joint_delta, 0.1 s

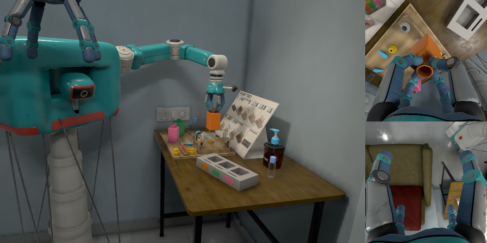R joints 110 63 -82 71 -68 106 123, 513 -319 1216, 0 0 -100, 0 100 0, 126, tips 0 -73 123, 72 0 123, 0 72 123, -72 0 123. L joints 58 96 -64 102 -81 79 -18, 401 506 975, 0 0 -100, 78 -62 0, 20, tips 0 14 122, 16 0 122, 0 -20 123, -17 0 122. Torso joints 460. Base. Camera 895 -562 1222, -51 82 -26, 84 53 3

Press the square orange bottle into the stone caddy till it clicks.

L523425502498465521632485t500475483i466499473m500539471r535499473 B500500500
